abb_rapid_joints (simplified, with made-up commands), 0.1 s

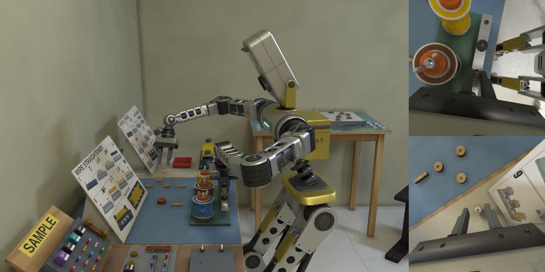R joints 83 64 -94 77 -70 64 -54, 522 -358 58, 21 37 -90, 87 -49 1, 36. L joints 83 47 -94 131 -92 62 -17, 296 54 79, -8 -42 -90, -99 16 1, 17. Torso joints 365. Base. Camera 555 1540 733, -12 -95 -28, -99 13 -2
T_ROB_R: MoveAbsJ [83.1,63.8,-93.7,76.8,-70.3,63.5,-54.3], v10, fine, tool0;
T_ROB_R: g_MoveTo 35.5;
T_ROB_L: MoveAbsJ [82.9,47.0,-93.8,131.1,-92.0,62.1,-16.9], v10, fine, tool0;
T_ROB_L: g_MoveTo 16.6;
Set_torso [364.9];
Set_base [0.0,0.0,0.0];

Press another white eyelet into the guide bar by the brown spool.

T_ROB_R: MoveAbsJ [83.1,63.7,-93.7,76.6,-70.2,63.6,-54.4], v10, fine, tool0;
T_ROB_L: MoveAbsJ [82.7,46.1,-94.0,130.3,-92.8,62.1,-16.4], v40, fine, tool0;
T_ROB_L: g_MoveTo 9.0;
Set_base [0.2,0.1,0.0];
